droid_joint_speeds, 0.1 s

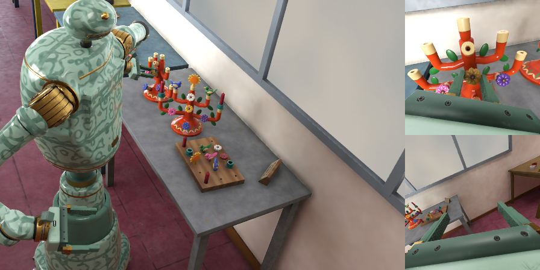R joints -43 32 59 115 -76 73 -82, 289 -475 1143, 84 50 -21, 48 -87 -12, 110. L joints -3 81 -117 75 -13 -116 43, 33 720 947, 78 54 -31, 45 -83 -31, 36. Torso joints 448. Base. Camera 643 -1185 2112, -11 79 -61, 96 25 15

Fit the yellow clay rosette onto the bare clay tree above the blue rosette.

[0.00, 0.00, 0.00, -0.01, 0.00, 0.01, -0.01, 0.00, -0.02, 0.00, 0.01, 0.03, 0.04, -0.05, 0.00, 0.47, 0.000, 0.000, 0.000, 0.00]
